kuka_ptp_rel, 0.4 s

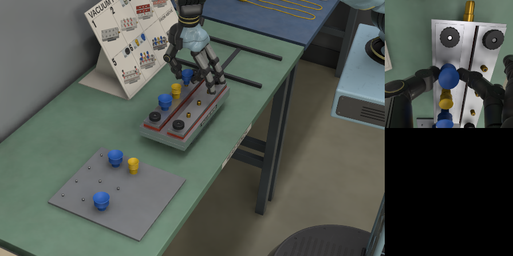R joints -41 56 -53 118 66 46 131, 621 1 115, -3 0 -100, -100 9 3, 25, tips 0 -26 175, 30 99 175, 0 22 177, -30 95 176. Torso joints 663. Base. Camera 105 1472 1144, 25 -75 -62, -93 -35 5

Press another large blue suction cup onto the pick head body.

PTP_REL {A1 0.06, A2 0.06, A3 0.05, A4 -0.03, A5 0.04, A6 -0.02, A7 -0.03}
GRIP(9.6)
SET_thumb({thumb_x 0.0, thumb_y 5.5, thumb_z -2.6})
SET_index({index_x 0.0, index_y 1.0, index_z -0.9})
SET_middle({middle_x 0.0, middle_y -8.6, middle_z -3.5})
SET_ring({ring_x 0.0, ring_y 1.9, ring_z -1.4})
